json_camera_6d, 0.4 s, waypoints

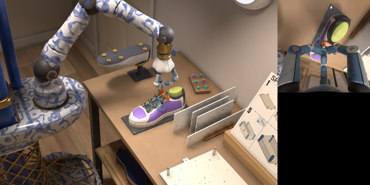R 103 -35 1844, -1 76 65, 48 57 -67, 17, tips 0 -16 132, 14 8 132, -14 9 132. Base. Camera 1313, 2 -76 -65
{"arm": {"position": [0.103, -0.035, 1.844], "rotation": [0.877, -0.304, 0.371, 0.480, 0.570, -0.667], "gripper": 0.017, "thumb": [0.000, -0.016, 0.132], "index": [0.014, 0.008, 0.132], "middle": [-0.014, 0.009, 0.132]}, "base": [0.000, 0.000, 0.000]}

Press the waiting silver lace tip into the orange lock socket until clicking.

{"arm": {"position": [0.103, -0.045, 1.835], "rotation": [0.877, -0.303, 0.372, 0.480, 0.570, -0.667], "gripper": 0.017, "thumb": [0.000, -0.016, 0.132], "index": [0.014, 0.008, 0.132], "middle": [-0.015, 0.009, 0.133]}, "base": [0.000, 0.000, 0.000]}
